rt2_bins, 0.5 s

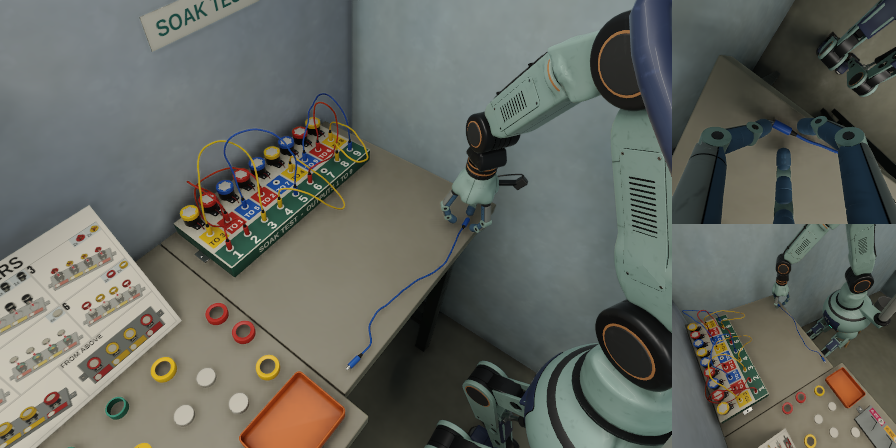R 326 -195 25, 1 -3 -100, -12 99 -3, 36, tips 0 -25 146, 23 13 146, -24 13 147. Base. Camera 119 489 781, 43 -49 -76, -77 -64 -3

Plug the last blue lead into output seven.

0 128 128 125 128 128 128 198 128 128 128 124 125 128 134 125 128 128 128 128
